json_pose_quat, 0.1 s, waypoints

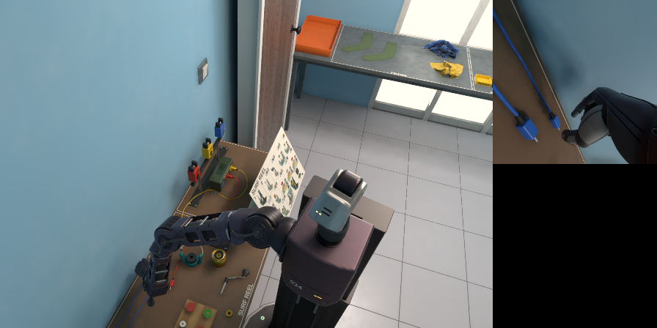R 178 -592 43, -56 -21 -80, 16 -98 14, 15, tips 13 20 105, 13 59 106, 5 37 62, -8 34 55, -18 33 50. Base. Camera 534 41 1373, -58 -33 -74, -51 86 2
{"arm": {"position": [0.178, -0.592, 0.043], "rotation": [0.091, 0.947, 0.054, -0.303], "gripper": 0.015, "thumb": [0.013, 0.020, 0.105], "index": [0.013, 0.059, 0.106], "middle": [0.005, 0.037, 0.062], "ring": [-0.008, 0.034, 0.055], "little": [-0.018, 0.033, 0.050]}, "base": [0.000, 0.000, 0.000]}

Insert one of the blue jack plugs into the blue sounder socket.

{"arm": {"position": [0.179, -0.593, 0.017], "rotation": [0.090, 0.945, 0.048, -0.310], "thumb": [0.013, 0.021, 0.105], "index": [0.013, 0.060, 0.106], "middle": [0.005, 0.036, 0.061], "ring": [-0.008, 0.033, 0.055], "little": [-0.017, 0.033, 0.050]}}
